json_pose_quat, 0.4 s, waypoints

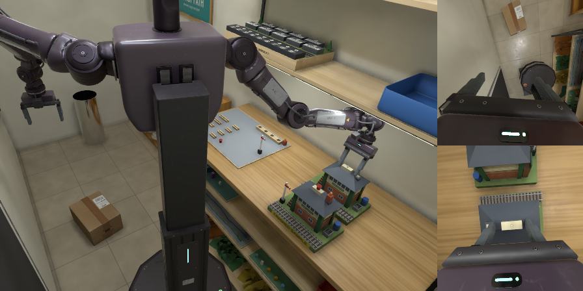R -88 -691 167, -11 33 -94, 95 32 0, 65. L 436 461 243, 0 0 -100, 0 -100 0, 110. Base. Camera -808 142 941, 76 -28 -59, -31 -95 5
{"right": {"position": [-0.088, -0.691, 0.167], "rotation": [0.143, -0.575, -0.799, -0.101], "gripper": 0.065}, "left": {"position": [0.436, 0.461, 0.243], "rotation": [0.000, 1.000, 0.000, -0.001], "gripper": 0.110}, "base": [0.000, 0.000, 0.000]}

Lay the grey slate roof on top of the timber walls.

{"right": {"position": [-0.088, -0.690, 0.170], "rotation": [0.143, -0.576, -0.799, -0.098]}}
